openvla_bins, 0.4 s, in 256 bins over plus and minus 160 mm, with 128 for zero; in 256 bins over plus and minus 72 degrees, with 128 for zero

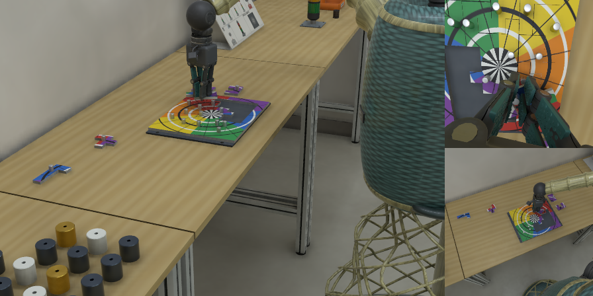R -61 -176 1948, 1 91 42, -81 -24 54, 11. Base. Camera 747, -1 -90 -43

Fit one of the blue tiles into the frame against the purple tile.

176 138 106 127 72 102 16 128 128 128
